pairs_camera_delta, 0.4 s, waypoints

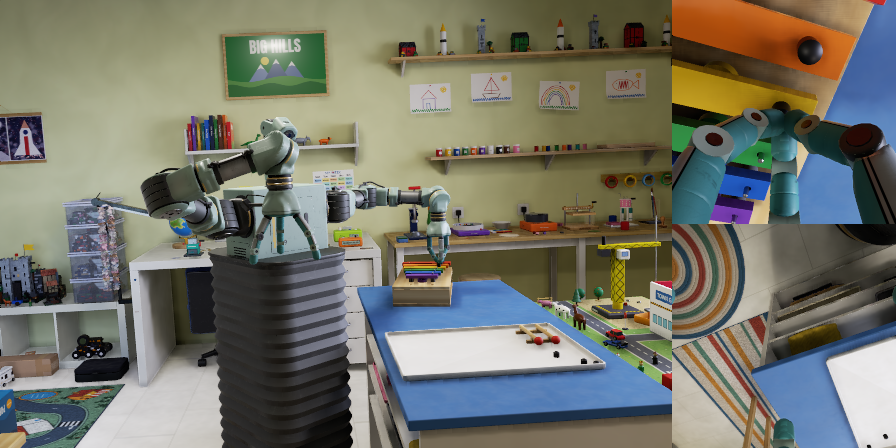R -122 69 1461, 4 99 11, 77 -11 63, 142, tips 0 -82 147, 71 41 147, -71 41 147. L 400 135 2429, 5 99 12, 83 -10 54, 0, tips 0 8 147, 6 -3 148, -6 -3 148. Base. Camera 557, -5 -99 -11

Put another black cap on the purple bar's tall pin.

R: position x=-2 y=+1 z=-1 rotation rx=+0.1 ry=+0.0 rz=-0.1 | L: position x=-2 y=-2 z=-1 rotation rx=+0.0 ry=+0.0 rz=-0.1 thumb thumb_x=+0 thumb_y=-10 thumb_z=-5 index index_x=-13 index_y=+7 index_z=-8 middle middle_x=+14 middle_y=+7 middle_z=-9 | base forward=+0 left=+0 turn_left=+0.0
